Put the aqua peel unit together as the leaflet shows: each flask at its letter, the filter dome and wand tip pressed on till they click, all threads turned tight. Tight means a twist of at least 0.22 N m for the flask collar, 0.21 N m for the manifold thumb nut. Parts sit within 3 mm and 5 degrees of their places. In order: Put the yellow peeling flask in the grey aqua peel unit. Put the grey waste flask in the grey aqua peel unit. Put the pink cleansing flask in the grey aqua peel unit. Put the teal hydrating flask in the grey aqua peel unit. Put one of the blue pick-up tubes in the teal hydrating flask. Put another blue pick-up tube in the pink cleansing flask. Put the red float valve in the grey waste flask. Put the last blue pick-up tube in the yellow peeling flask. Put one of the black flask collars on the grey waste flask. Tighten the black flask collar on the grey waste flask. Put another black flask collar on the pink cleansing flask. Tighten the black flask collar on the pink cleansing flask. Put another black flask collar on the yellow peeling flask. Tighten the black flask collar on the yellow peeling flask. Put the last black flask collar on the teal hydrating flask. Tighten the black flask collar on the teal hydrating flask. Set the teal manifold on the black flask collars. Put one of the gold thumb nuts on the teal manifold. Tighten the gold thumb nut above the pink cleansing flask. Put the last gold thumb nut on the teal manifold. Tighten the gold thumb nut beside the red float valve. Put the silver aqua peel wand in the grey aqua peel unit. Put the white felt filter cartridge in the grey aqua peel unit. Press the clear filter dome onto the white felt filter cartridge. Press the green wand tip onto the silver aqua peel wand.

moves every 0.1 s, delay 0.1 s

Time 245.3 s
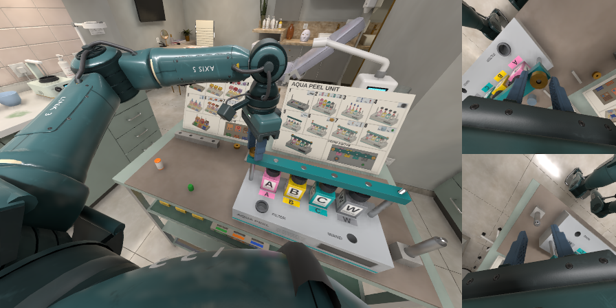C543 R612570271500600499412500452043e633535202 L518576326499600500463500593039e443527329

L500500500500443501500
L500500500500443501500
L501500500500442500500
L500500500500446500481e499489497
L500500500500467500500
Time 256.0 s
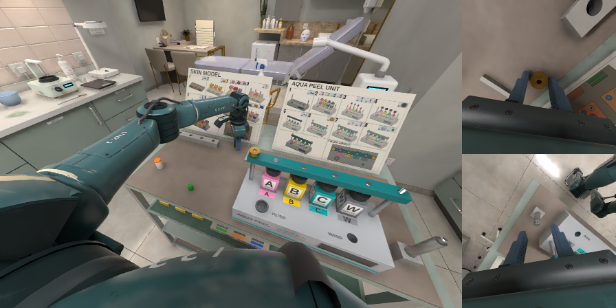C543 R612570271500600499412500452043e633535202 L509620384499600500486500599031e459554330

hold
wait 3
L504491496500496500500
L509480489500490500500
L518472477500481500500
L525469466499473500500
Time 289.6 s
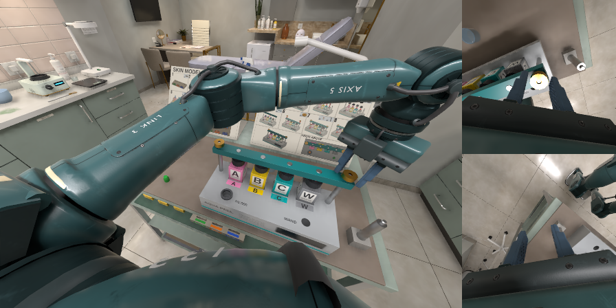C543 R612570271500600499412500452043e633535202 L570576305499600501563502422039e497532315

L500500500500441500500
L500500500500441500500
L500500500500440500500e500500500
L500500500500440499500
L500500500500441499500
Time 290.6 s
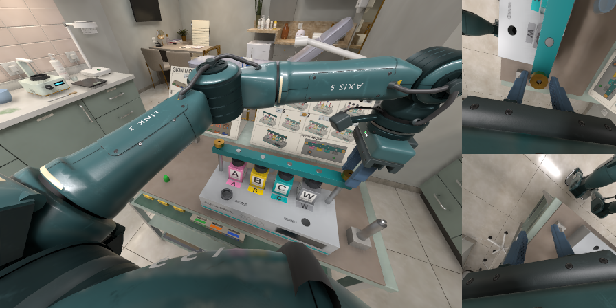C543 R612570271500600499412500452043e633535202 L570576305499600501525499597039e496529315

L500500500500456500500
L500500500500480500500
L500500500500495500500
hold
L500500500500515500500
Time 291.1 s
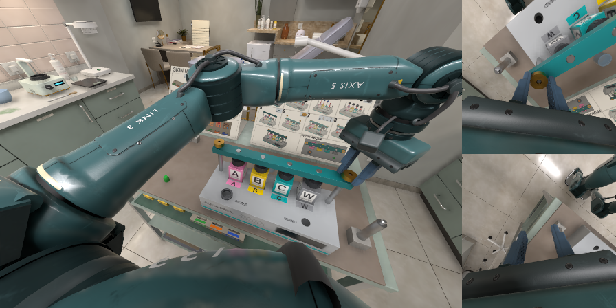C543 R612570271500600499412500452043e634535202 L570576305499600501464499593029e496528314

L500500500500539500500
L500500500500555500500
L500500500500559500500
L500500500500558500500
L500500500500558500500
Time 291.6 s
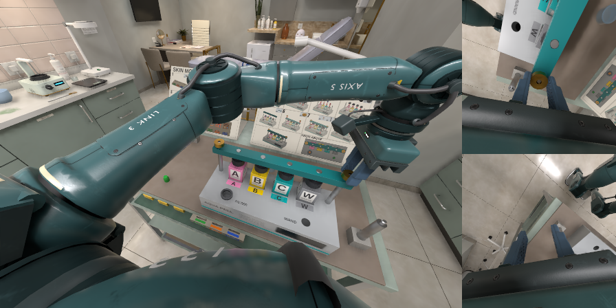C543 R612570271500600499412500452043e633535202 L570576305499600501523499597028e496529315

L500500500500559500500
L500500500500559500500
L500500500500559500500
L500500500500559500500
L500500500500553500500
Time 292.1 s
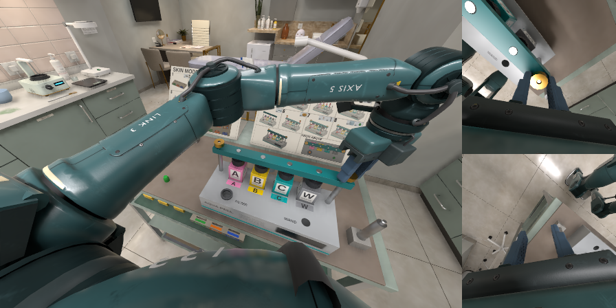C543 R612570271500600499412500452043e633535202 L570576305499600501599501514028e496531315

L500500500500545500500
L500500500500536500500
L500500500500528500500
L500500500500522500500
L500500500500518500500
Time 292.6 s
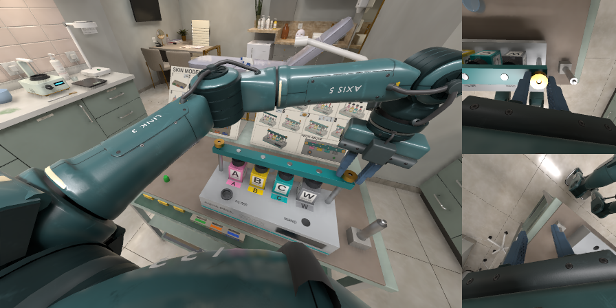C543 R612570271500600499412500452043e633535202 L570576305499600501583501444028e497532315

L500500500500511500500
L500500500500505500500
hold
hold
L500500500500504500500
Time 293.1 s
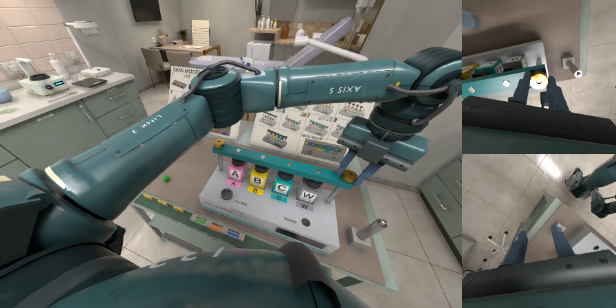C543 R612570271500600499412500452043e634535202 L570576305499600501569501427028e497532315

L500500500500508500500
L500500500500512500500
L500500500500513500500
L500500500500509500500
hold
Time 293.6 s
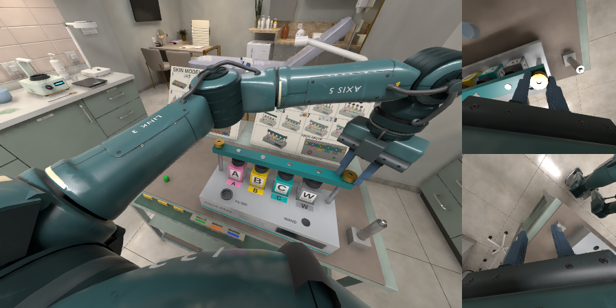C543 R612570271500600499412500452043e633535202 L570576305499600501560501420029e497532315

hold
L500500500500501500512
hold
hold
hold
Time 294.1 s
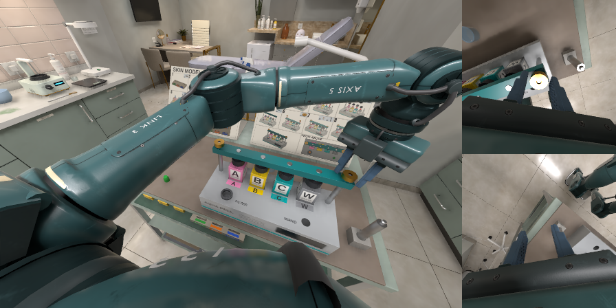C543 R612570271500600499412500452043e633535202 L570576305499600501555501417038e497532315

R500500500500500500497 L499498500
L496489501500498500500
R499500501500499500500 L491479502500495500500e491485503
R492504505500492500500 L473477506500491500500e476479512
R483509510500482500500 L455480511500487500500
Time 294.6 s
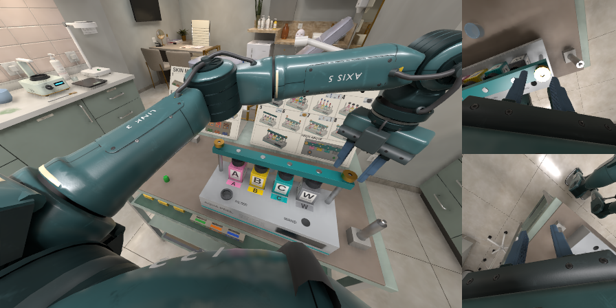C543 R611570271500600500413500450040e633535202 L567570306499600501559501419041e495529316

R471515518500469500500 L444487514499485500500
R461521524500458500500 L441492514499484500500
R457526526500453500500 L440497514500484501500e441489516
R460527525500455500500 L440499514500485501500e438489511
R472525517500467500500 L440500514499485501500e439497507
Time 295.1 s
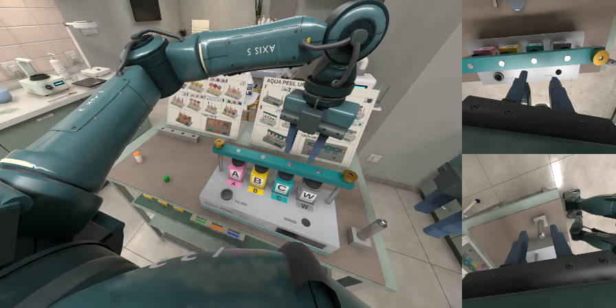C543 R593581282500600499464499407040e634533217 L537565313499600501579501439041e468523327

R486521509500481501500 L440502514499484501500e441503503
R496512503501492501500 L441503514500484501500e440506499
R499504500501498500500 L440504514500484501500e440508494
L439504514499484501500e440509489
L440504514499484501500e441510484
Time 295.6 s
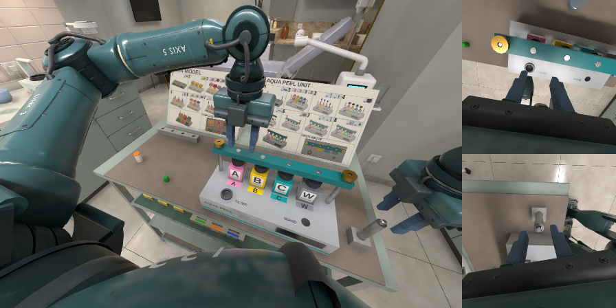C543 R588588285500600499489499401040e633534226 L508566320499600501592501461041e435524327

L441504514500484501500e443511479
L440505514500485501500e446512474
L440504514500485500500
L441504514500484500500
L441504514500484501500
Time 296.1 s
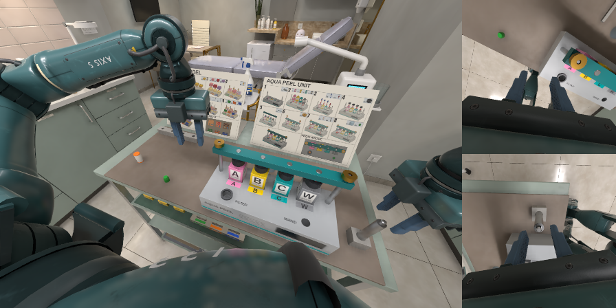C543 R588588285500600500489500401040e633534226 L473568328499600500600501493041e404531315

L444503514500486501500
L455503511500489501500
L468502508500492501500
L484501504500495501500
hold
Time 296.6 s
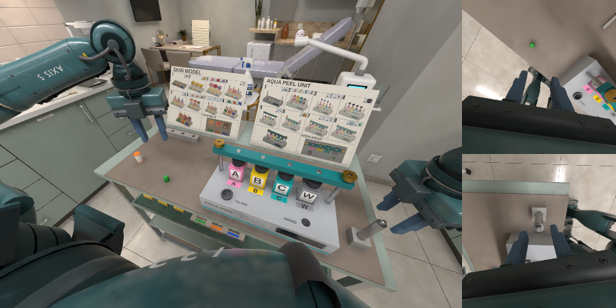C543 R588588285500600500489500401040e633534226 L449570334499600499599501514041e387537299

L500500500
hold
R500501500
R500508500
R499516500
R499522500
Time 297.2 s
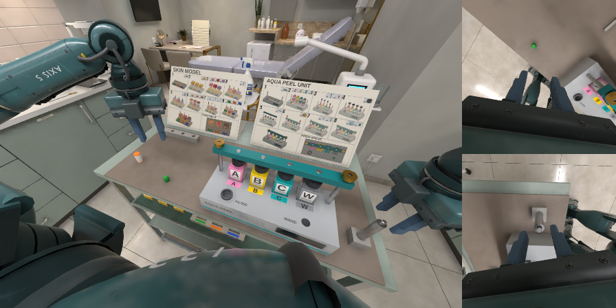C543 R588589285500600500489500401040e633534226 L449570334498600499599502515041e387538299

R500524500
R500519500
R500511500
R500505500
hold
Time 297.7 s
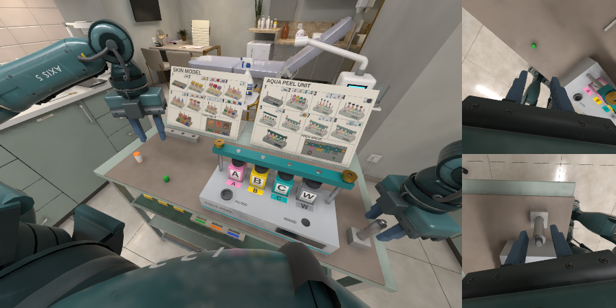C543 R587599285500600499489499401040e633538226 L449570334498600499599502515041e387538299

hold
R500500500500500500471
hold
hold
hold
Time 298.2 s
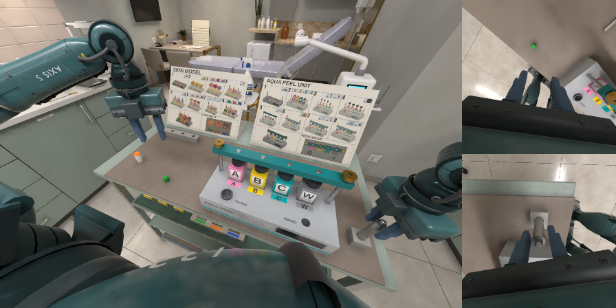C543 R587600285500600499489499401026e633538226 L449570334498600499599502515041e387538299

hold
hold
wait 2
R500490501e499494501
R499478501500499500500e499489500
R495464501500495500500e498485502
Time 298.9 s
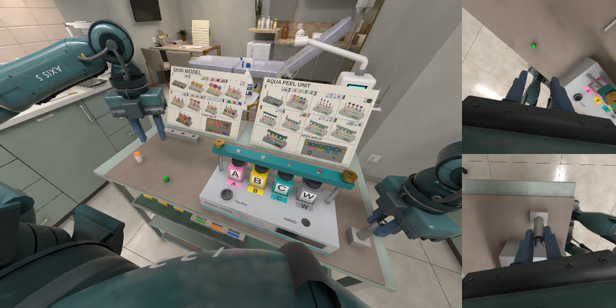C543 R587598286500600499489499401019e633537226 L449570334498600499599502515041e387538299

R488456501500490500500e496483508
R472460503500485500500e493481520
R458470506500483500500e488481533
R449482507499482500500e483483542
R446490508499481501500e479486545
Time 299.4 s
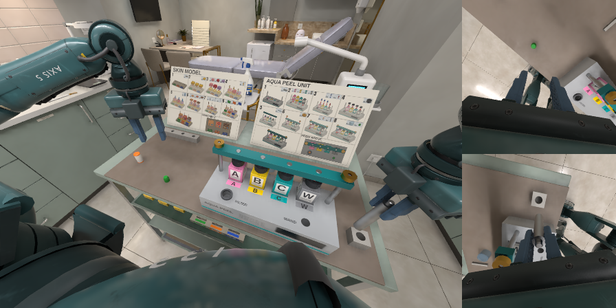C543 R579581287500600500506500400019e630528235 L449570334498600500599502515041e387538299

R445496508500482501500e476489545
R449501507500484501500e474493542
R466509504500489501500e483500527
R485514502500494501500
R497511500
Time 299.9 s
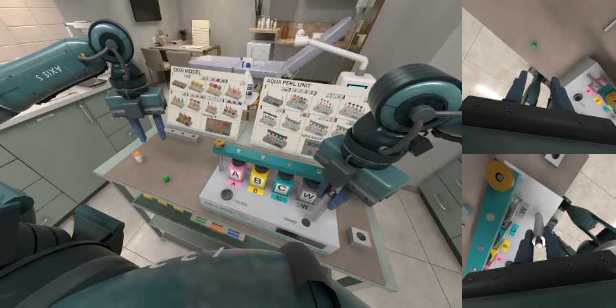C543 R551578290500600499538499408019e618523257 L449570334498600499599502515041e387537298

hold
hold
hold
R500502500
R500504500
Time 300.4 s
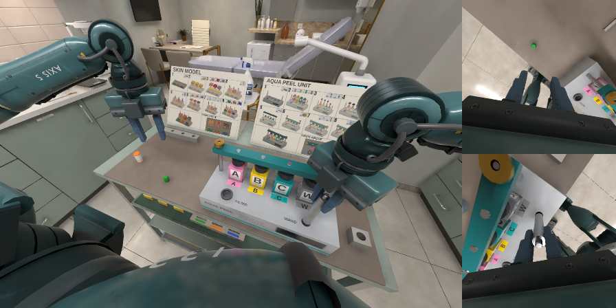C543 R550581290500600499540499408019e617524258 L449570334498600499599502515041e387537299

R500507500
R500511500
R500518500
R500522500
R500518500
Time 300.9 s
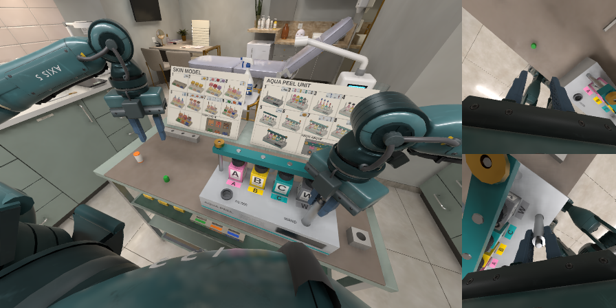C543 R550586291500600499540499408019e618527258 L449570334498600499599502515041e387537299

R500511500
R500506500
R500503500
hold
hold
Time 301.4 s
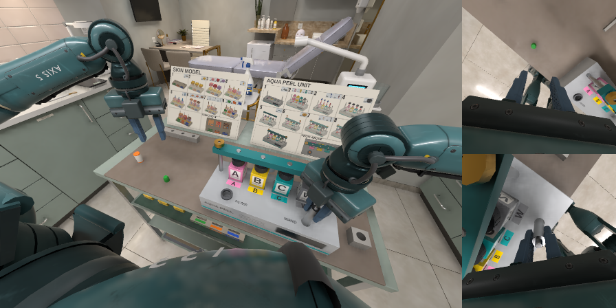C543 R550592291500600499540499408019e618531259 L449570334498600499599502515041e387537299

R500500500
hold
R500500500500500500512
hold
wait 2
R500498500 L499501501500500500503
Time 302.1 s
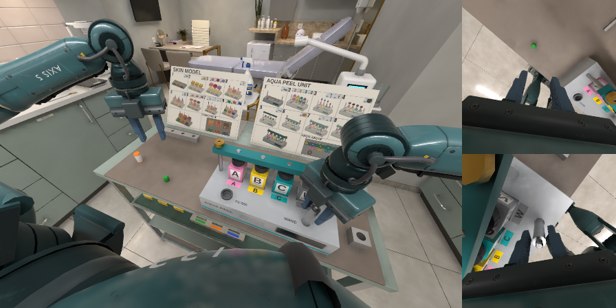C543 R550593291500600499540499408031e618531259 L449570334498600499599502515041e387537299

R500488500 L492506506501496500500
R502476499500501500500 L483513512502491500500
R512464496500508500500e506480484 L472521520503486501500
R525459492500517500500 L463528526504481502500
R540466487500522500500 L458531529505478502500
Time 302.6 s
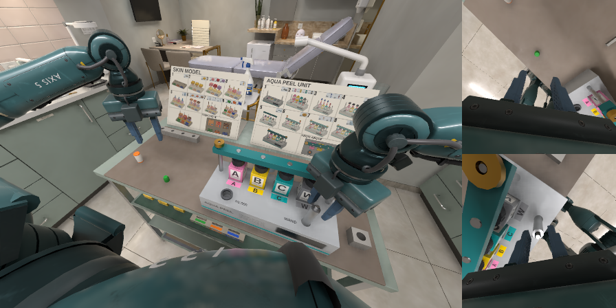C543 R551585290500600499538499408031e619526256 L444573337498600501597502524044e384539295

R552478484500523500500 L457532530505478502500
R558487482500524499500 L457533530505478502500
R560492481500524499500 L457533530505478503500
R560496481499524499500e514512445 L457534529505478504500
R560498482499524500500 L461534526504479504500
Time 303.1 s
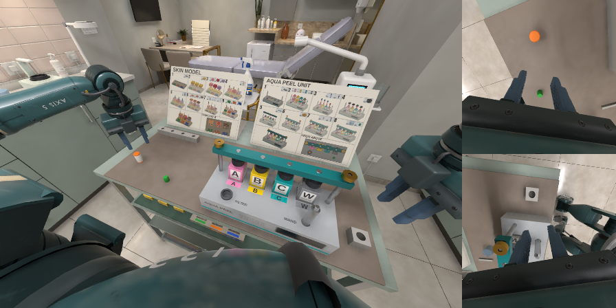C543 R579571281500600500493500400031e631527228 L419593355492599508578502563044e381543288

R559498482500524500500 L473530519503484503500
R557498482499523499500 L485524510502491502500
R546498485499519499500 L494513504502496501500
R533499489499513499500
R517500495499507499500
